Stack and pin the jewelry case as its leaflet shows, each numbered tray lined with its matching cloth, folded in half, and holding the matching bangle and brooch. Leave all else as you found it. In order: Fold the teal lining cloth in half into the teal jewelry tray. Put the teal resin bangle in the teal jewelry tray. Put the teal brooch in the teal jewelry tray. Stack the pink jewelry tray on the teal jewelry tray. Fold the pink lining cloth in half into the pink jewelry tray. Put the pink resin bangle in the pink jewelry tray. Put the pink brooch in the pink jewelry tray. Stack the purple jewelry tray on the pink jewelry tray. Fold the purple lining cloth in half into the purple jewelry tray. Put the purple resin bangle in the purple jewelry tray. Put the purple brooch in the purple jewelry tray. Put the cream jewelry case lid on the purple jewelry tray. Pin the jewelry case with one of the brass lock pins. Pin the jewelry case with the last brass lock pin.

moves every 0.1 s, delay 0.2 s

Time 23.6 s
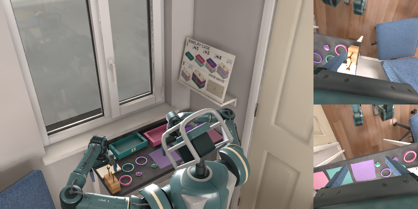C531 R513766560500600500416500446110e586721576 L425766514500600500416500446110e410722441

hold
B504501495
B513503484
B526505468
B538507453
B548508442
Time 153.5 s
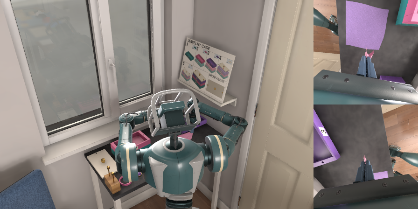C531 R544784626500600500546500411002e608744589 L516784611500600500454500589002e444732584

R478495484499505500500 L475495490500505500500
R478495485500505501500e489491507 L475495490499506501500e476495494
R477495485500505501500e490485506 L476495490499506501500
R478495484500506500500 L476495490500505500500
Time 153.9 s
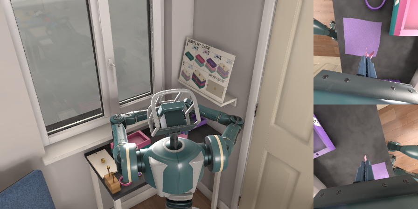C531 R534782619500600500540500408002e602742592 L505782607500600500461500592002e433731581

R478495484499506500500 L475495490500505500500
R478495485500505500500 L475495490500505500500
R479495486500505500500 L477495491499505500500
R481496487500505500500e485492506 L480496492499505500500
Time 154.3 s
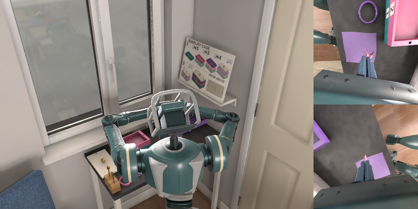C531 R524779612499600500532500405002e596739595 L495779602500600500468500595002e422731577

R487497491e491488503 L486497495e491499495
R494499496500501500500e496489501 L493499497500502501500e495498497
hold
hold
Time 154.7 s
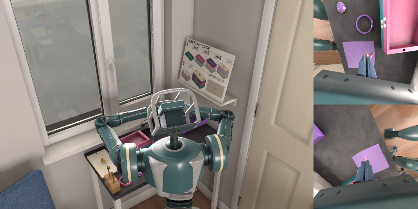C531 R517778607500600501527501404002e591735596 L487778600500600500474500596002e417730574

hold
B500500501
R500500500 B501500509
B502499523
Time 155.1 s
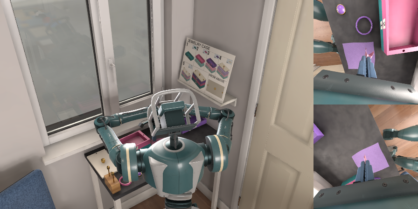C531 R517778607500600500527500404002e591734596 L487778599500600500474500597002e417730574

B504498539
B505497552
B506497562
B507497568
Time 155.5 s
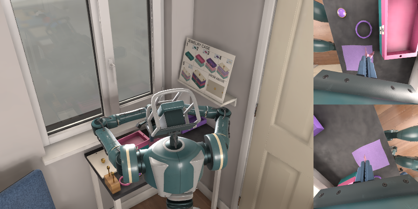C531 R509778609499600500535500406002e581735605 L479778598499600500466500594002e410730565

B507497570
B506497567
B505497560
B505497548
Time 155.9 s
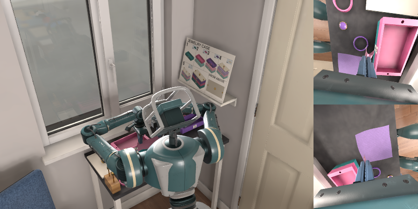C531 R488778609500600500553500415002e559734620 L461778592500600500448500585002e400730545

B504498534
B502499519
hold
hold
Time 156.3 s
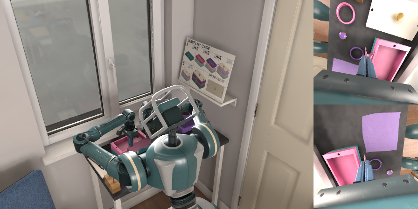C531 R475778606500600500564500423002e547734627 L451778587500600500437500578002e397730534

hold
hold
hold
hold
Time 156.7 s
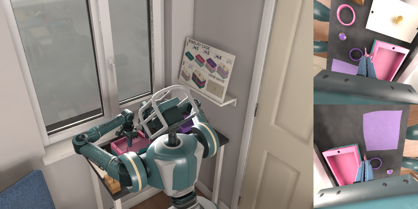C531 R475778606499600500564500423002e547734626 L450778587500600500437500578002e397730534

hold
hold
hold
L500501500
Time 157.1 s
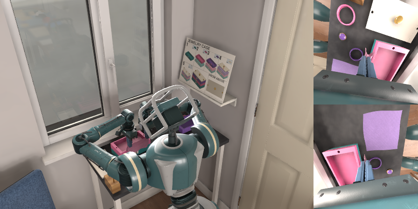C531 R475778606499600500564500423002e547735626 L450778587500600500437500578002e397730534

R499501501 L499502501
R498503502500501500500 L498503502500501500500
R498505502 L498504502
R497505502500501500500 L497504502
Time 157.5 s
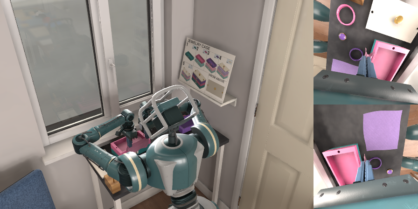C531 R474778606499600500564500423002e546735626 L450778587500600500437500578002e397731534

R497505502500501500500 L497504503500501500500
R497504502500502500500 L497504503
R498504503 L498505503
R498505503500501500500 L498505502500501500500
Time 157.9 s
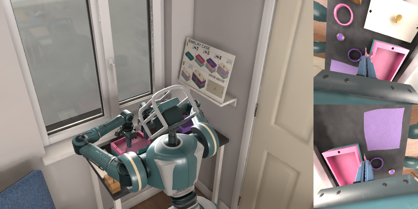C531 R473780607500600500563500422002e546736626 L449780588500600500438500579002e396731534

R497505503 L497504503
R497504503 L497503503
R497503503 L497503503
R497503503500501500500 L497504504
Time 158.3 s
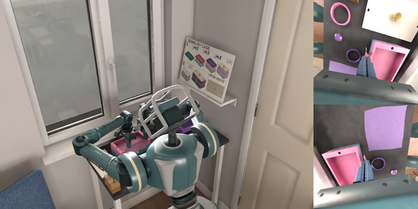C531 R472782609500600500561500421002e545737626 L448782589500600500439500579002e396733534

R497503503 L497504504
R497504504 L497503503
R497503504 L497503504
R497503504 L497503504
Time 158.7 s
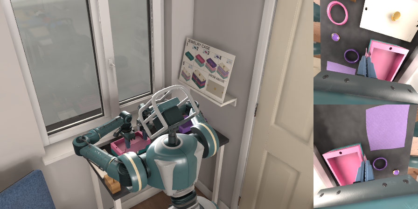C531 R471784610500600500560500420002e544737626 L447784591500600499439500579002e397734535

R497503504 L498503504
R497503504 L497503504
R497503503 L497503504
R497503503 L497503504
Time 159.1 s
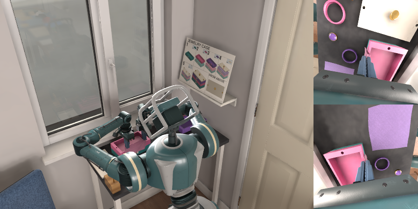C531 R469785612500600500560500420002e543738626 L445785592500600500439500579002e397734535

R497503504 L497503504
R497503505 L497503504
R497503504 L497502504
R497502504 L497502504
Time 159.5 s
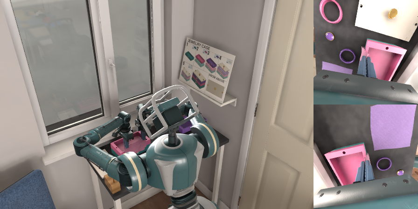C531 R468786613500600500560500420002e543738626 L444786594500600500439500579002e397735535

R497502504 L497502504
R497502504 L497502504
R497502504 L496501504
R496501505 L496501504
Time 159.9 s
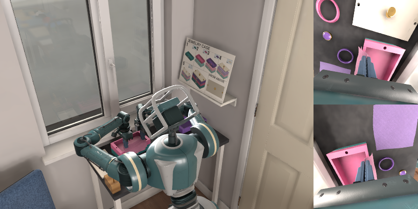C531 R467787615500600500560500420002e541739626 L443787596500600500439500579002e397736536

R496501505 L497502505
R497502504 L497502505
R497502504 L497502504
R497502504 L497502504
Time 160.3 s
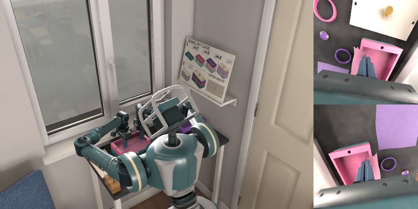C531 R465788617500600500560500420002e540739625 L441788598500600500439500579002e398736536

R497502504 L497502504
R497503504 L497503504
R497503504 L497503504
R497503504 L497503503
